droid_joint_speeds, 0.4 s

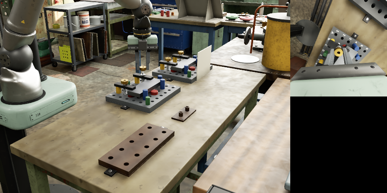R joints -11 23 37 109 -17 54 -70, 395 305 94, 0 0 -100, 82 57 0, 26. Torso joints 462. Base. Camera 1055 -666 483, -51 76 -40, 83 55 -2

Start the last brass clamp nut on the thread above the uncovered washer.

[-0.01, 0.02, -0.01, 0.01, -0.02, -0.03, 0.01, 1.00, 0.000, 0.000, 0.000, 0.000]
